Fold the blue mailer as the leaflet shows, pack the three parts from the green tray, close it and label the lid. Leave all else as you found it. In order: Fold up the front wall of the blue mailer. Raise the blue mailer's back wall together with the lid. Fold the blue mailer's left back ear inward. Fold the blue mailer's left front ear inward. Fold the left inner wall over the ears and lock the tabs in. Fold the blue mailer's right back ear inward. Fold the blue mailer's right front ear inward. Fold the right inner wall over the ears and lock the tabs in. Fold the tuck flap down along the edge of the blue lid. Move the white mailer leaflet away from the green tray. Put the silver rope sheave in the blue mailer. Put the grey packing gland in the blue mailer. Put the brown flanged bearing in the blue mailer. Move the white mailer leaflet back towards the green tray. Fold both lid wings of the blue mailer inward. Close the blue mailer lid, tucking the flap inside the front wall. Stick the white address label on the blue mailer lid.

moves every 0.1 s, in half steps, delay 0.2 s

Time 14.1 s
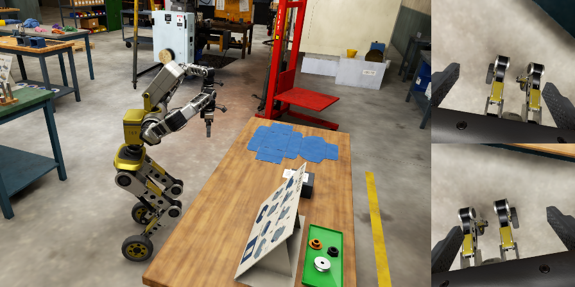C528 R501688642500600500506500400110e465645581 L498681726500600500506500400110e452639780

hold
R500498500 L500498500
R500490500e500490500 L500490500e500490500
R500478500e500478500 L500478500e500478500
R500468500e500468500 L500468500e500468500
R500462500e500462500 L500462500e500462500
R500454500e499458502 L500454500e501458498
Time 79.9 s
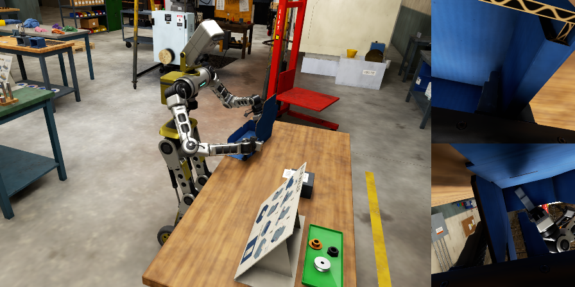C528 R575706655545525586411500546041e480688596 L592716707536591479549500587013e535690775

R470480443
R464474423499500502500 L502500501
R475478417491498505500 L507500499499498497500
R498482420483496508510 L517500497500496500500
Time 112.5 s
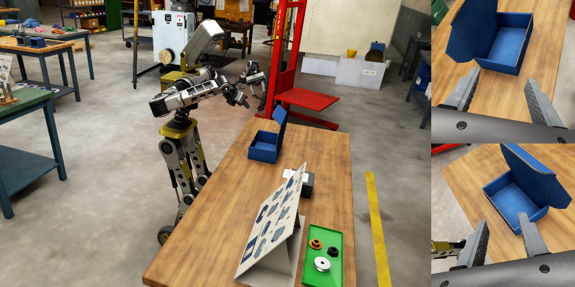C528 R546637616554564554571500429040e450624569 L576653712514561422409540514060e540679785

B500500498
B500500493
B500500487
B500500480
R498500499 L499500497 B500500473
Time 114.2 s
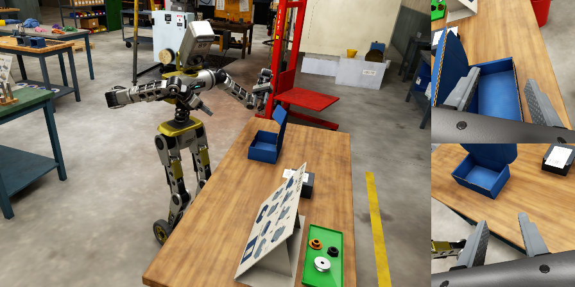C528 R497637587573564522529500404040e387624594 L569653657475561425427540556060e574679735

B500500419
B500500418
R499500502 B500500417
B500500418
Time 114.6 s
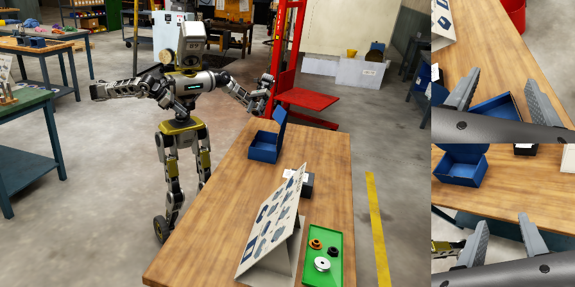C528 R472637583576564506508500400040e368624610 L557653635460561432441539570060e578679714

B500500419
B500500420
B500500422
B500500425
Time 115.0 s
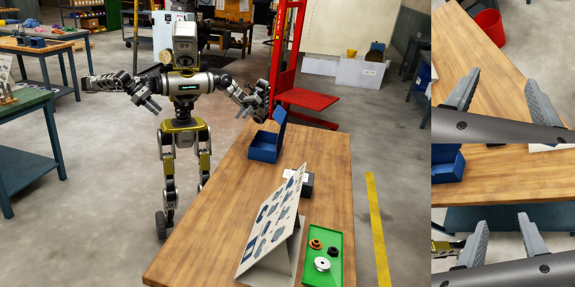C528 R439637586575564484479500402040e345624645 L535653612442561446463539584060e577679678

B500500429
B500500432
B500500436
B500500441
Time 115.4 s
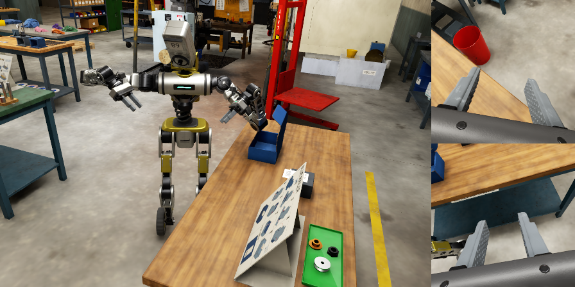C528 R413637594569564467457500410040e336624673 L514653598431561461483540590060e570679653

R501500498 B500500446
B500500451
B500500456
L502500501 B500500462
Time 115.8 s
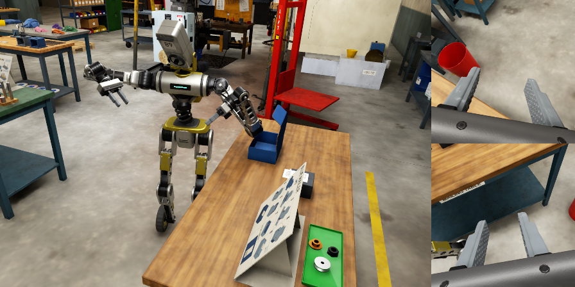C528 R397637604563564456443500418040e334624690 L497653591426561472498540592060e563679639

B500500469
B500500475
R503500499 B500500482
L502500501 B500500489
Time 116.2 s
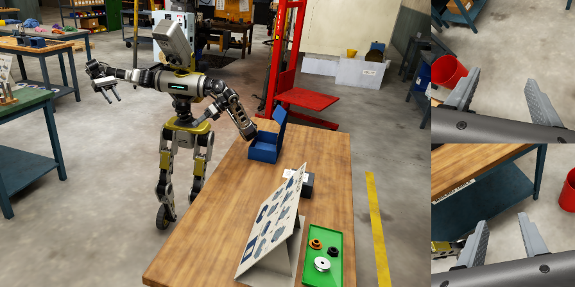C528 R386637613557564449433500426040e334624708 L483653588423561482510540591060e554679626

B500500495
B503500499
B509500500
L499500497 B517500500
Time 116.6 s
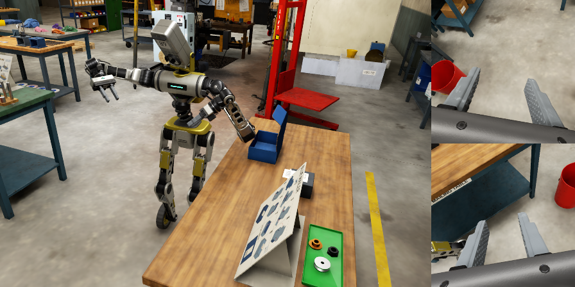C528 R383637615555564447431500428040e334624711 L480653587422561484513540591060e552679625

B525500500
B532500500
B538500500
B543500500
